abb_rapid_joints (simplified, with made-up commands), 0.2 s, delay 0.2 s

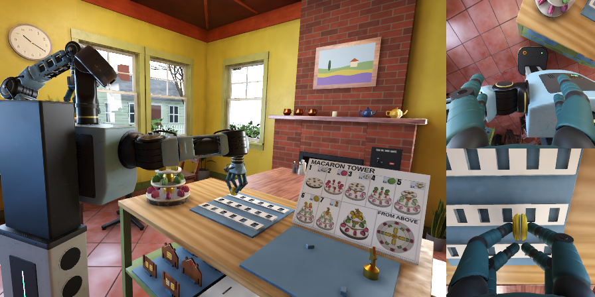R joints 98 51 -107 71 -82 81 130, 560 -361 90, 1 0 -100, 37 93 1, 18, tips 19 -18 131, 19 16 131, -19 9 129, -19 -9 128. L joints 170 53 -98 115 -18 115 -13, 179 180 453, 0 0 -100, 0 -100 0, 112, tips 19 66 131, 19 -66 131, -19 -66 131, -19 66 131. Torso joints 626. Base. Camera -514 -678 451, 93 34 -14, 35 -94 3
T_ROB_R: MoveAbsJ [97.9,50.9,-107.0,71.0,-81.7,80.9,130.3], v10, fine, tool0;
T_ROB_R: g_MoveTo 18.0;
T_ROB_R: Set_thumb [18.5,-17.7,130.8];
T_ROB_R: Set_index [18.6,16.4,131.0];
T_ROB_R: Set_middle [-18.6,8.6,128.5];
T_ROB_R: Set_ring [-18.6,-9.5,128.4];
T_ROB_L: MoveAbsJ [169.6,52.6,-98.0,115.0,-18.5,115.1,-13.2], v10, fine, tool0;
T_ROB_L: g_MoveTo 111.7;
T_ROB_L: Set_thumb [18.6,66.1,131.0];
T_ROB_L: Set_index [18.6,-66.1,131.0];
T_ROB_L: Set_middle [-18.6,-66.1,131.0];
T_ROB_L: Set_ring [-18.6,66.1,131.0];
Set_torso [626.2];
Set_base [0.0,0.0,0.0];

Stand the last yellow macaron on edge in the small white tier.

T_ROB_R: MoveAbsJ [103.7,33.3,-104.7,65.7,-76.9,88.4,138.5], v400, fine, tool0;
T_ROB_R: g_MoveTo 3.1;
T_ROB_R: Set_thumb [18.5,-12.1,129.0];
T_ROB_R: Set_index [18.6,8.0,128.3];
T_ROB_R: Set_middle [-18.6,8.1,128.3];
T_ROB_R: Set_ring [-18.6,-8.8,128.2];
T_ROB_L: MoveAbsJ [169.6,52.7,-98.0,115.1,-18.5,115.0,-13.1], v10, fine, tool0;
Set_base [-0.1,0.0,0.0];
